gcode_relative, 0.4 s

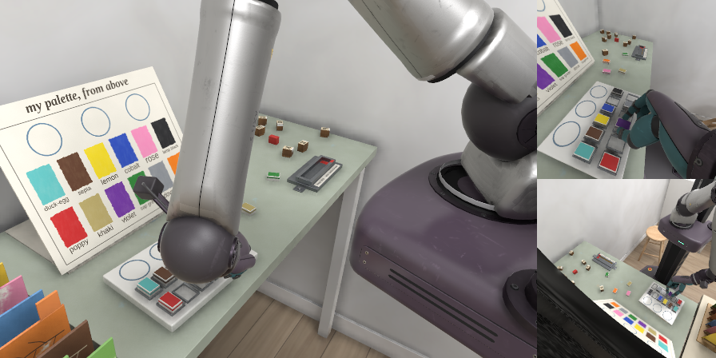R 348 228 47, 45 9 -89, 20 -98 0, 6, tips 17 32 124, 16 61 125, 6 45 63, -10 43 56, -22 41 51. Base. Camera -51 503 496, 60 -62 -50, -69 -72 6

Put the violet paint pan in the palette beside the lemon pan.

G91 G1 X1.6 Y0.0 Z-10.1 A0.0 B0.0 C0.0 S0.0
